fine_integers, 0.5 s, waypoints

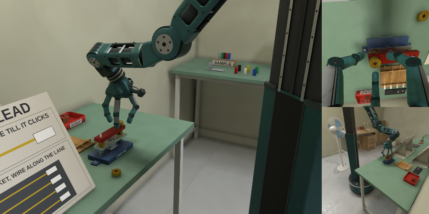R 344 -348 103, 7 2 -100, 98 18 7, 60, tips 0 -38 152, 33 19 152, -33 19 153. Base. Camera 512 648 514, -29 -90 -34, -95 31 1
34351,-34780,10285,19792,23881,881,6000,0,-3840,15237,3310,1911,15217,-3315,1914,15252,0,0,0

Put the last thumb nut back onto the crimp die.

34596,-33225,13767,15376,27032,859,6057,0,-3836,15242,3271,1953,15205,-3388,1955,15240,9,1,-1
